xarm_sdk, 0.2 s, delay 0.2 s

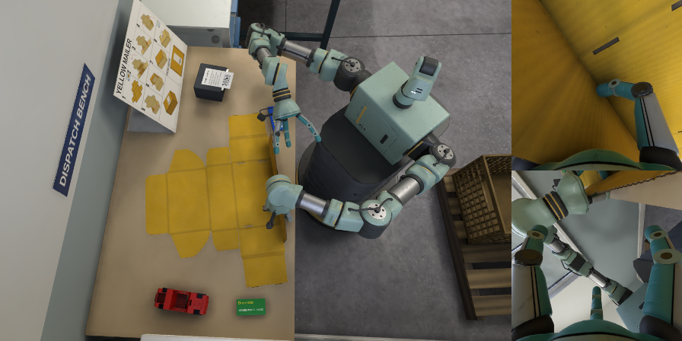R 397 -113 185, 31 84 -44, -89 9 -45, 142, tips 0 -82 147, 71 41 147, -71 41 147. L 538 5 8, -6 3 -100, 87 -49 -7, 4, tips 0 8 133, 13 -8 127, 1 -7 131. Base. Camera 816 203 1278, -22 -27 -94, -80 61 1
right.set_servo_cartesian([396.8, -112.6, 184.5, -134.3, 50.9, -57.2])
right.set_gripper_position(850)
right.move_thumb(0.0, -82.4, 146.8)
right.move_index(70.9, 40.8, 146.5)
right.move_middle(-71.3, 41.0, 146.6)
left.set_servo_cartesian([537.6, 4.9, 8.2, -176.1, 0.2, 60.3])
left.set_gripper_position(25)
left.move_thumb(0.0, 8.0, 132.7)
left.move_index(13.4, -8.0, 127.4)
left.move_middle(0.5, -6.6, 130.9)
base.move(0.0, 0.0, 0.0)

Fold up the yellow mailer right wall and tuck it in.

right.set_servo_cartesian([414.2, -175.0, 146.8, -134.4, 51.0, -57.7])
right.move_thumb(0.0, -82.3, 146.8)
right.move_index(71.7, 41.1, 146.6)
right.move_middle(-72.1, 41.3, 146.2)
left.set_servo_cartesian([537.2, 4.0, -4.9, -174.9, 0.1, 60.2])
left.set_gripper_position(27)
left.move_thumb(0.0, -6.9, 121.4)
left.move_index(7.5, -4.8, 123.9)
left.move_middle(13.3, 8.0, 116.2)
base.move(-0.1, 0.1, 0.0)
